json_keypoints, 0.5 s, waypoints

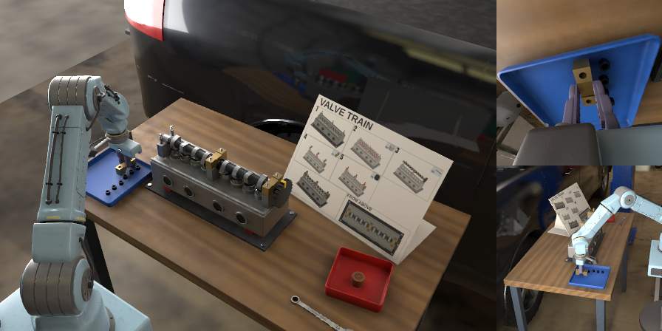R 546 354 35, 1 -1 -100, 0 -100 1, 19. Base. Camera -224 -666 1030, 63 44 -64, 57 -82 0
{"arm": {"points": [544.9, 355.0, 155.1, 545.7, 373.9, 34.9, 545.6, 334.7, 35.2]}, "base": [0.0, 0.0, 0.000]}

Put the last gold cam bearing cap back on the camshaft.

{"arm": {"points": [545.4, 353.6, 176.9, 546.2, 362.8, 56.8, 546.1, 342.8, 56.9]}, "base": [0.0, -0.1, 0.000]}
